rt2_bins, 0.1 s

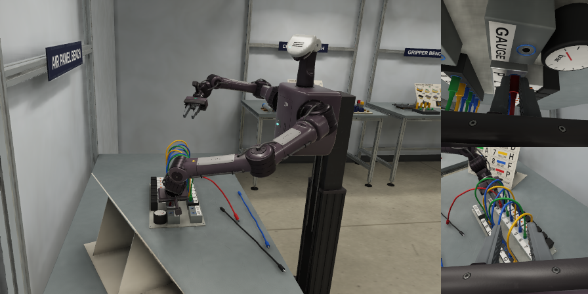R 498 -309 346, 44 76 -47, 87 -50 0, 33. L 609 52 59, 4 -71 -71, 100 7 -1, 12. Base. Camera 705 1451 742, -20 -93 -30, -98 19 5

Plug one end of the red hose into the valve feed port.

0 128 128 128 128 128 128 178 128 128 128 128 128 128 255 128 128 128
